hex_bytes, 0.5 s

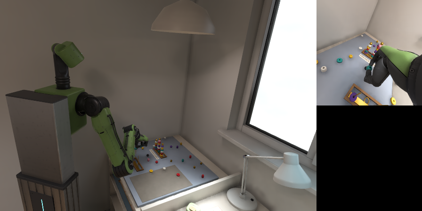R -73 757 1203, -3 99 14, 79 -6 60, 5, tips 18 32 107, 18 60 108, 6 44 66, -10 42 59. Base. Camera 1624, 2 33 94, 100 -7 0

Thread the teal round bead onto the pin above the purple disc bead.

7B25516EF87681C79DFC0800800800800800800800800800800800800800800800
